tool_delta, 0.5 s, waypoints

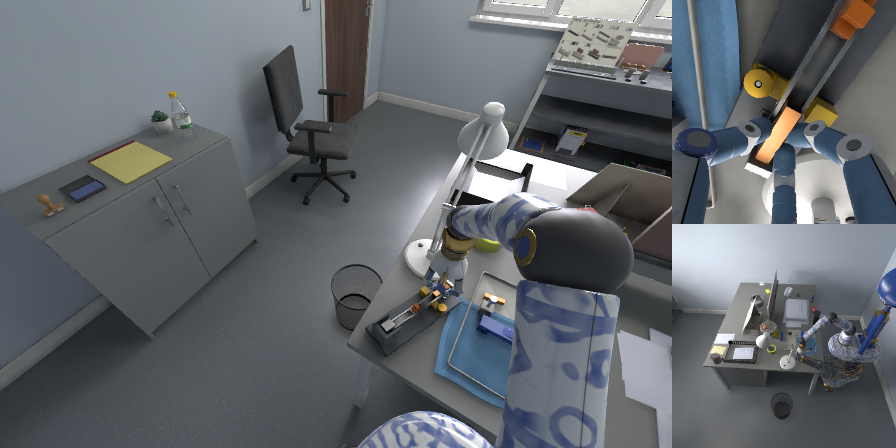R 290 695 429, 4 100 -4, -52 5 85, 12, tips 0 -19 147, 8 6 145, -11 7 145. Base. Head 31 46. Camera 764, 0 72 70, 100 0 0

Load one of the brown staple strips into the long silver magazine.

R500500501500500500505t500497500i503502500m497502500 B500500500
